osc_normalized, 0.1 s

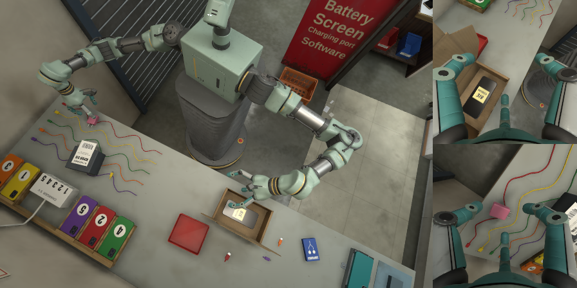R 510 -434 966, 7 12 -99, 94 33 11, 76, tips 0 -51 147, 38 22 147, -38 22 147. L 408 361 1068, 45 -61 -65, -46 -79 41, 112, tips 0 64 147, 56 -32 147, -55 -32 147. Base. Camera 528 324 1857, -27 -16 -95, -59 81 3

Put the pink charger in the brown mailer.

[0.006, -0.016, -0.067, -0.021, 0.012, 0.002, 0.02, 0.000, 0.000, 0.000, 0.000, 0.000, 0.000, 0.000, 0.000, 0.000, 0.001, -0.004, 0.003, -0.002, -0.013, -0.001, -0.58, 0.000, 0.000, 0.000, 0.000, 0.000, 0.000, 0.000, 0.000, 0.000, 0.000, 0.000, 0.000]
